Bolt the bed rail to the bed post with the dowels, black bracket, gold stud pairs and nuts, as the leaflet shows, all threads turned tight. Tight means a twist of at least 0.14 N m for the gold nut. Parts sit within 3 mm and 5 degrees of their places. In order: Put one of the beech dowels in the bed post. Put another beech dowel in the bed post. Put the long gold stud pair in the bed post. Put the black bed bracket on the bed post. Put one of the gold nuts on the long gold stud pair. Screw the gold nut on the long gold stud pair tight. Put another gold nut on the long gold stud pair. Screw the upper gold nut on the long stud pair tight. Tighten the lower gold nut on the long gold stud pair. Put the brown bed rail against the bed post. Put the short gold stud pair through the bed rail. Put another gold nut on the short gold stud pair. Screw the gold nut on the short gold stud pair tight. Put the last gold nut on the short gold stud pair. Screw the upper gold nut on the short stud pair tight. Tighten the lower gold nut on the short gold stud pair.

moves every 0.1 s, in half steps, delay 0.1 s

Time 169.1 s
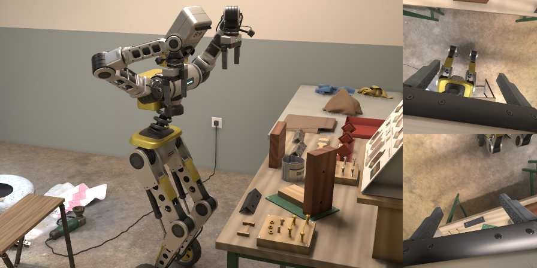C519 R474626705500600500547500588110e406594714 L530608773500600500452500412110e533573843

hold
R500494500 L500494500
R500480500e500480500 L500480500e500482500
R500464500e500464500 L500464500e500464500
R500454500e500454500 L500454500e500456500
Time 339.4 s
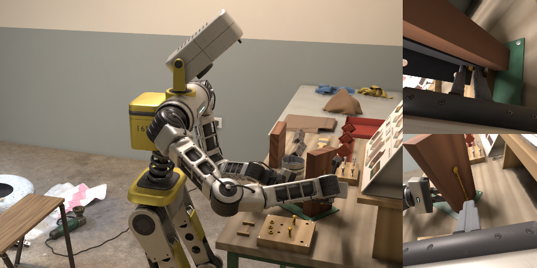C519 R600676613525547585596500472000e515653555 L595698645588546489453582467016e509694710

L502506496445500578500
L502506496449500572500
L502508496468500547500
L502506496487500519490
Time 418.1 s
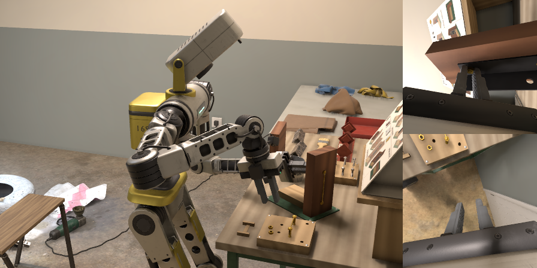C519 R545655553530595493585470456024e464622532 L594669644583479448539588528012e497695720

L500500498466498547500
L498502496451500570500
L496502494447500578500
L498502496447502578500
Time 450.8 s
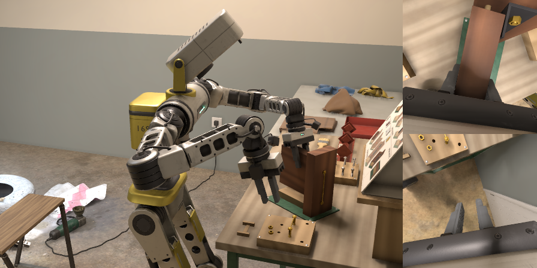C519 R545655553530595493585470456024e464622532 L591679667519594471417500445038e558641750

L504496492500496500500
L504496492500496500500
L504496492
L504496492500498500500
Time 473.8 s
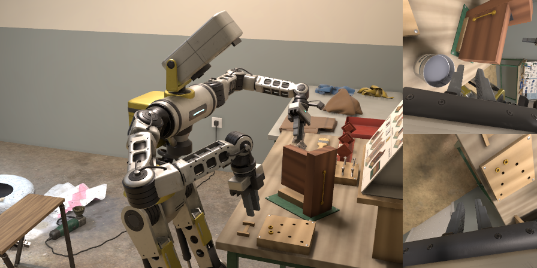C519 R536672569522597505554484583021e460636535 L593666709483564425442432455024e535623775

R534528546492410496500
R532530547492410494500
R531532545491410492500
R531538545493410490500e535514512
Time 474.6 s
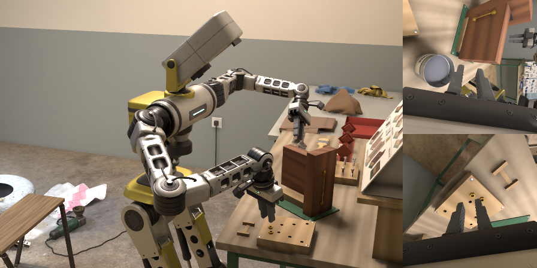C519 R549689588517597520433497574021e477644541 L593666709483564425442432455024e535623775

R511538513498476494500
R504520505499492498500
hold
R500500500
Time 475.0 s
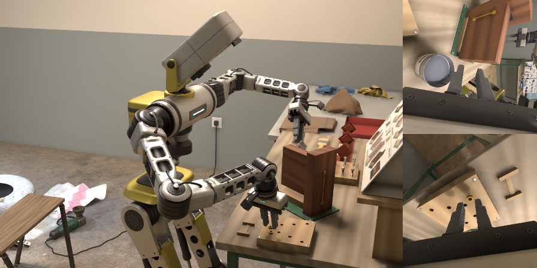C519 R551696591516596522421500561021e480648543 L593666709483564425442432455024e535623775

hold
hold
hold
R499500498
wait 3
R501514502
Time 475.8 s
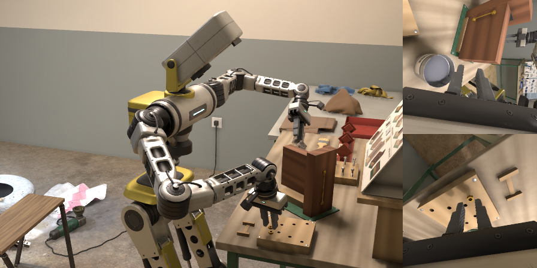C519 R551696591517596522421500561021e480648543 L593666709483564425442432455024e535623775

R501528504500502500500
R502532506
R502526506
R501516504
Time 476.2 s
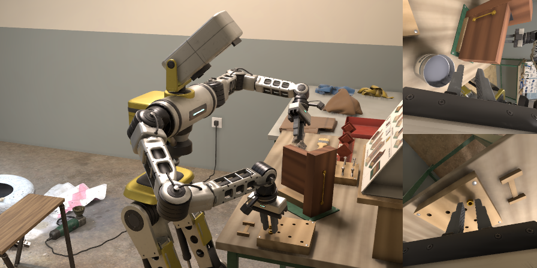C519 R552700592517596522421500562021e480650544 L593666709483564425442432455024e535623775

hold
hold
R500500500500500500488
hold
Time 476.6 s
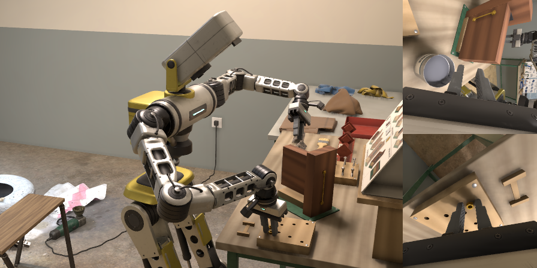C519 R552702592517596522421500562021e480651545 L593666709483564425442432455024e535623775

R500500500500500500496
hold
R500500500500500500496
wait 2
R497484503499496496500
R495468510499486490500
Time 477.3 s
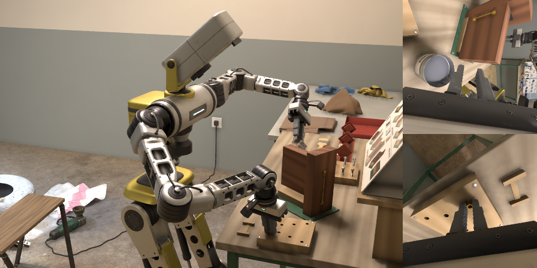C519 R552702592517596522421500561012e480651545 L593666709483564425442432455024e535623775

R490452526495464478500
R484446541492444467500
R486450549485432461500
R491460549482426456500
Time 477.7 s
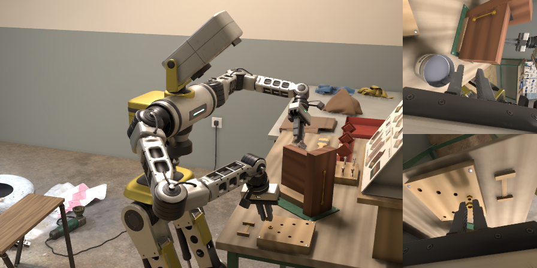C519 R549692599528593524408519534012e477648542 L593666709483564425442432455024e535623775

R496472547479426454500
R501480544477428453500e489492493
R507486542471430450500
R511488541467434450500
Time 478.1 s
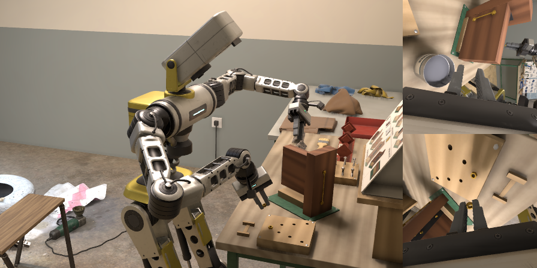C519 R549686609545584529417552478012e474647541 L593666709483564425442432455024e535624775

R511492541463436451500
R515494539461438450500
R517496539456440447500
R518500536454444448500
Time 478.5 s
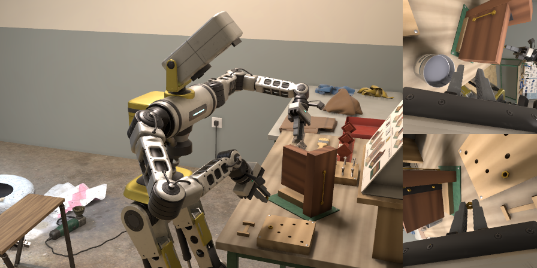C519 R551684617561573532462562432012e475647541 L593666709483564425442432455024e535624775

R520502536451446446500
R522502535449450447500
R524502536445454446500
R526504534442456445500
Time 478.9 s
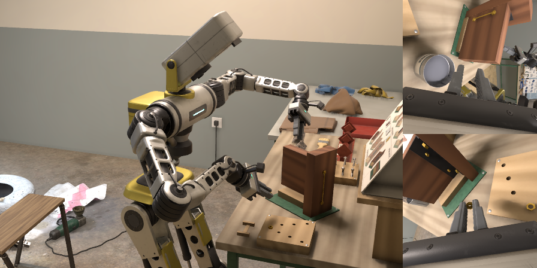C519 R556685625574558535515536408012e478650543 L593666709483564425442432455024e535624775

R527506533441460446500
R529506533439464446500
R536508533436468445500
R539510531434472445500
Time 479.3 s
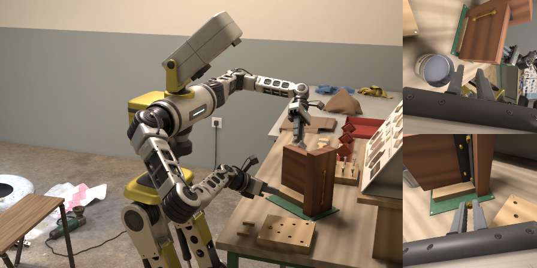C519 R562686632584540535546480413012e484653547 L593666709483564425442432455024e535624775

R545512530434476445500
R551514528432480446500
R560518529430484447500
R570518528430488447500
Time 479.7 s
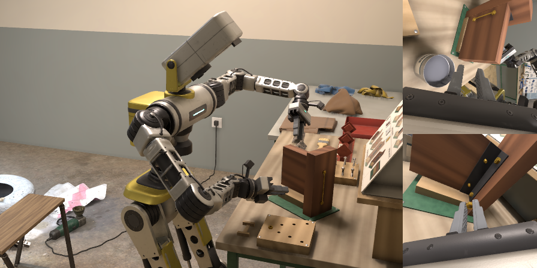C519 R572689639591521535538425446012e493657555 L593666709483564425442432455024e535624775

R578518527439492452500
R578516527452496463500
R560512525472498478500
R537504518489500491500
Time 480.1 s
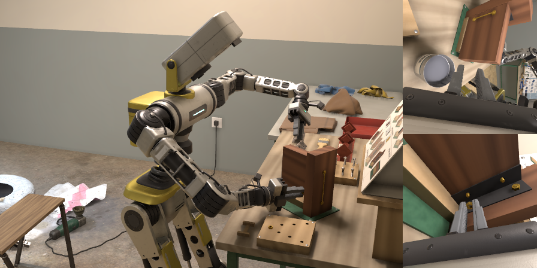C519 R588693645594505534511402483012e504660567 L593666709483564425442432455024e535624775

R517500507
hold
R500500500501500502500
R500500500
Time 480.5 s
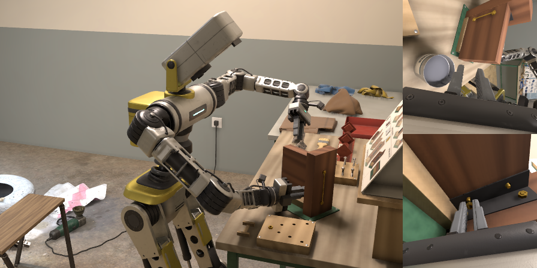C519 R592693647594504534510401486012e507661572 L593666709483564425442432455024e535624775

hold
hold
R505500503
R508502506
R511502507500498500500
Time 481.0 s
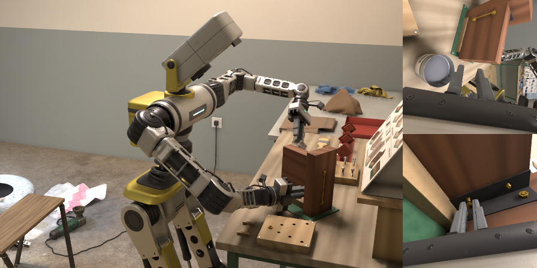C519 R592693647594505534510402486012e507660572 L593666709483564425442432455024e535624775

R511502507503498501500
R510500505513500508500
R508500506525500519500
R505498503544500532500
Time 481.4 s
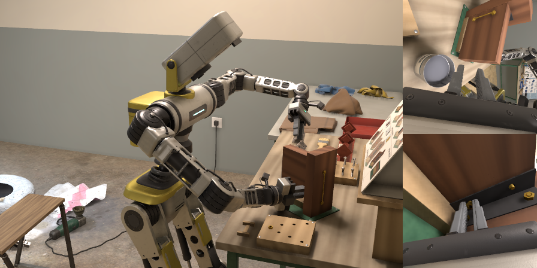C519 R594694649593507535515403479012e508661574 L593666709483564425442432455024e535624775

R502498499560500542500e493496485
R500500500568500548500
R502500499568500548500
R500500500564500542500
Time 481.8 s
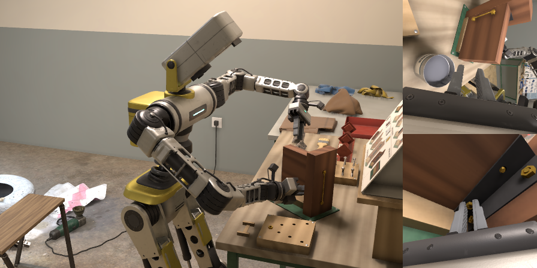C519 R595694649589520541542430442012e507660571 L593666709483564425442432455024e535624775

R499498498554500537500
R496498495535500524500
R494498494516500512500
R494502496
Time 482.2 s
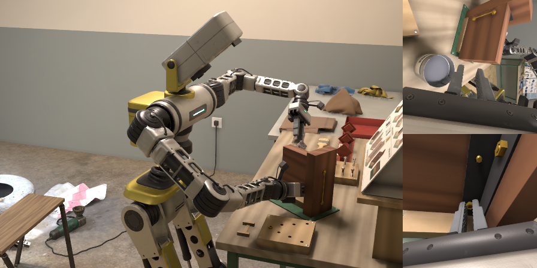C519 R594693649583525549555465424012e504660568 L593666709483564425442432455024e535624775

R495500497
hold
R497500497
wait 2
R503500501
R508500506498502501500
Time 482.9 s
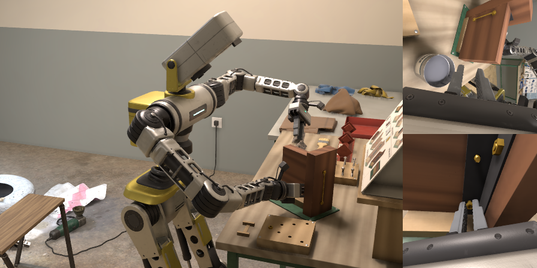C519 R594694649583525549555466424012e504661568 L593666709483564425442432455024e535624775

R508498506
hold
hold
R503498501496498495510
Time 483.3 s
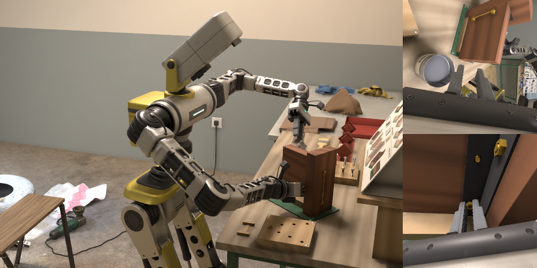C519 R595694649584526548555466424012e505660569 L593666709483564425442432455024e535624775

R501498504472498479505
R504494499443502460500
R501496504422500445500
R499500504411500438500
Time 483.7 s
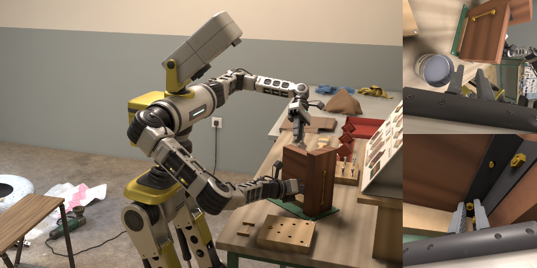C519 R595693650588521542545436438017e506660570 L593666709483564425442432455024e535624775

R501504502418500442500
R501504497432500452500
R501502497460500473500
R501500497492500494492
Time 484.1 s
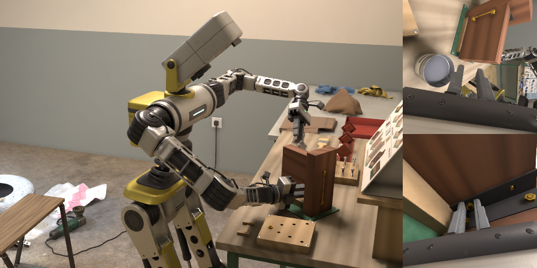C519 R595694650594506534512402484017e510659575 L593666709483564425442432455024e535624775

R500500500527500519500
R500500500557500541496
R501500497579500557500
R502500499589500562496
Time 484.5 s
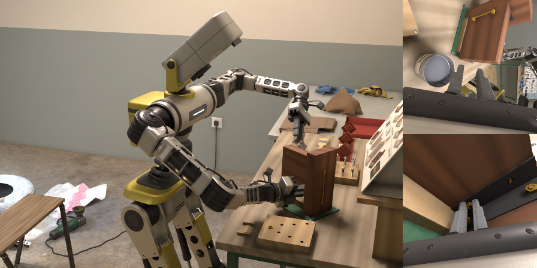C519 R595694650592514537529413460012e509659573 L593666709483564425442432455024e535624775

R502500499583500557500
R500500500568500548500
R500498500538500528500
R500498500508500506510
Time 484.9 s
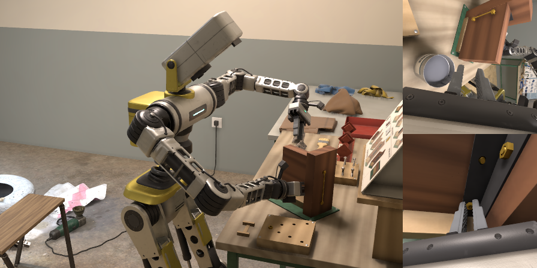C519 R595693649584526548555464425012e506660569 L593666709483564425442432455024e535624775

R500498500472500479505
R503494497442502458500
R499498503421500443500
R497500505411498438500
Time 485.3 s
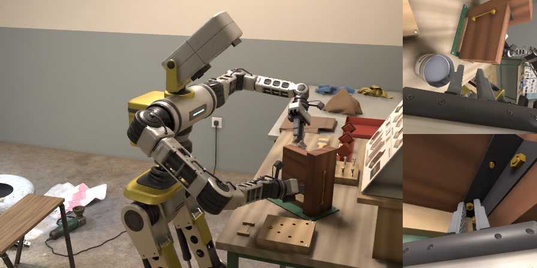C519 R595693650589521541545436437017e507659570 L593666709483564425442432455024e535624775

R500502500417500443500
R503502497434500452500
R501504497462500472500
R502502499492500494492
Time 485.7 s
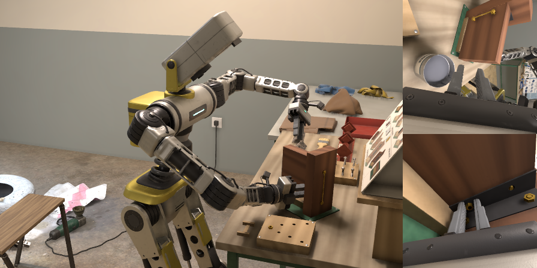C519 R595693650594505535511402484017e510659575 L593666709483564425442432455024e535624775

R500500500528500521500
R500500500557500541496
R502500499578500555500
R500500500587500562496
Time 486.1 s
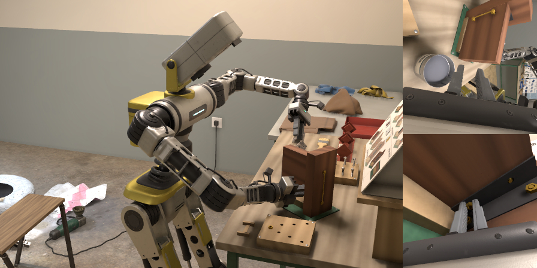C519 R595694650592514537529413460012e509659573 L593666709483564425442432455024e535624775

R502500499582500558500
R500498500568500548500
R500498500540500527500
R500500500510500505510
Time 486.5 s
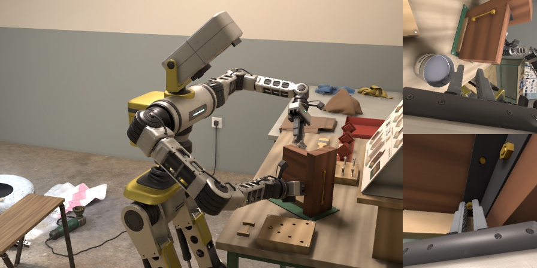C519 R595693649584526548555464425012e506659569 L593666709483564425442432455024e535624775

R500498500472500479504
R503494497442500458500
R499498503421500443500
R497502503411500438500
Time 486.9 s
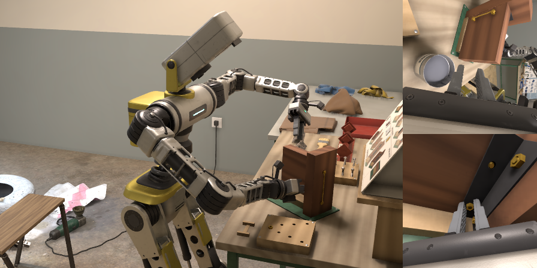C519 R595693650588521542545436437016e507659570 L593666709483564425442432455024e535624775

R500502500417500443500
R503502497432500452500
R503502497462500472500
R502500499492500494493
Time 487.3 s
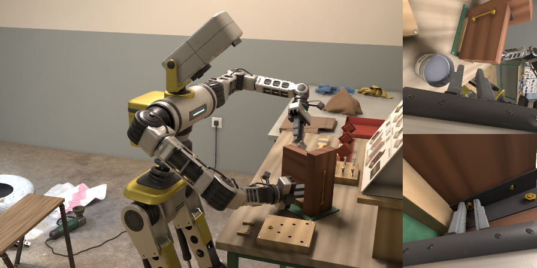C519 R595694650594506534512402484016e510659575 L593666709483564425442432455024e535624775

R500500500533500523500e497494490
R500498500562500543500
R500498500549500535496
R500500500519500513496
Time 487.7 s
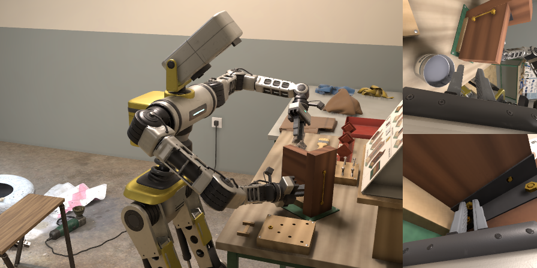C519 R595693649592514537529413460012e509658573 L593666709483564425442432455024e535624775

R500500500
R500500500500500500500
hold
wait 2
R500500500529500520500
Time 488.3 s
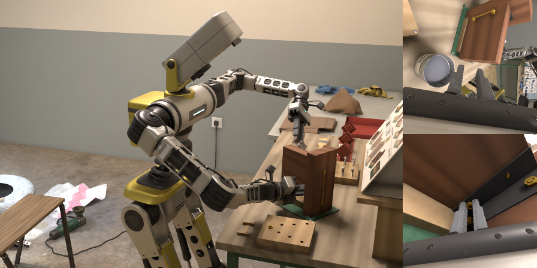C519 R595694650592515537531415457012e509658572 L593666709483564425442432455024e535624775

R500500500560500542500
R500500500573500550500
R500498500568500548500
R500498500543500530500
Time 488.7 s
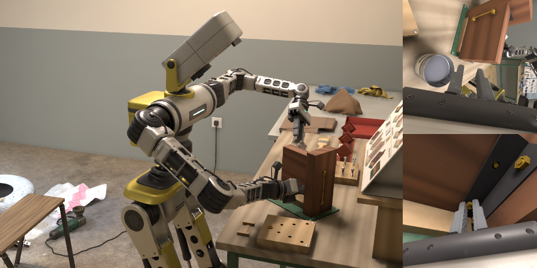C519 R595694650587523544549445432012e507659570 L593666709483564425442432455024e535624775

R500498500511500507510
R500498500473500481504
R498496501443500459500
R502496499421500443500
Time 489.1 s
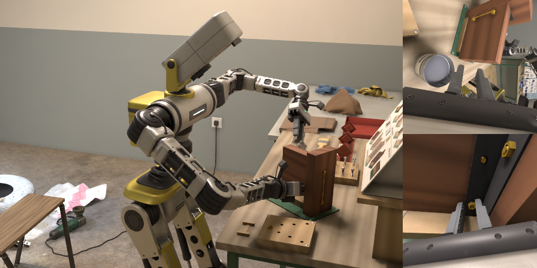C519 R595693650585525547553457427017e506659569 L593666709483564425442432455024e535624775

R499502504413500438500
R500502500418500442500
R501502497432500452500
R501502497460500473500
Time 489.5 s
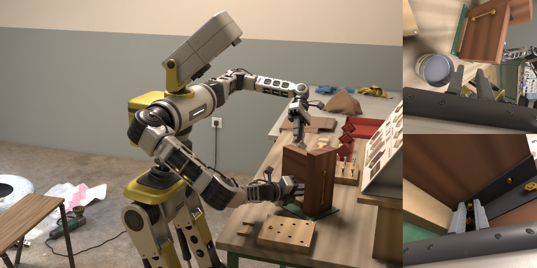C519 R595693650593510536522408469016e510658574 L593666709483564425442432455024e535624775

R501502497492500494493
R500500500527500519500
R500500500557500541500
R500500500578500555496
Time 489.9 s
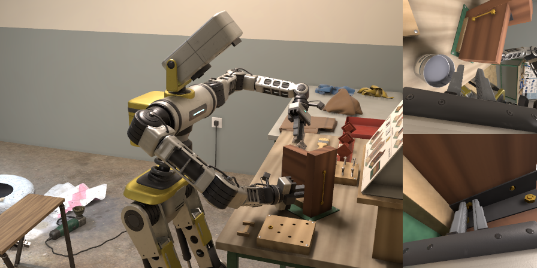C519 R595694650593507535516404478012e511658574 L593666709483564425442432455024e535624775

R499500498589500562500
R501498497583500557496
R500498500568500548500
R500498500538500528500
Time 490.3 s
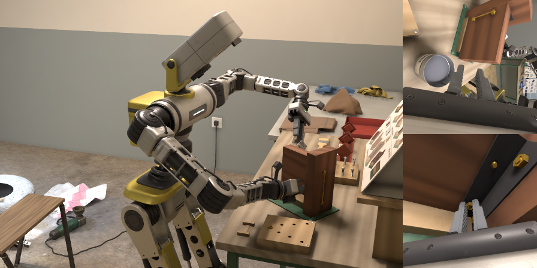C519 R595694649587523544550447431012e507659570 L593666709483564425442432455024e535624775

R500500500508500506510
R500498500472500479504
R503494497443502459500
R501496497421500443500
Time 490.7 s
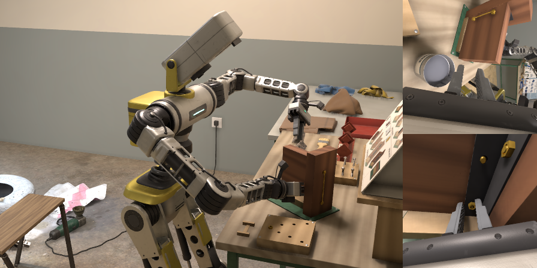C519 R594694650585525547553457427019e506659569 L593666709483564425442432455024e535624775

R499500504410500436500
R500502500416500441500
R501502497432500452500
R503502497462500472500
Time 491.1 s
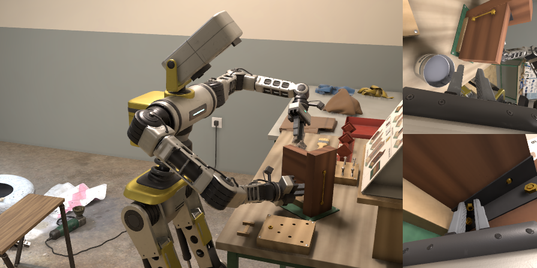C519 R595693650593510536522407470016e510658574 L593666709483564425442432455024e535624775

R502502499492500494493
R500502500528500521500
R500500500557500541496
R500500500578500555500
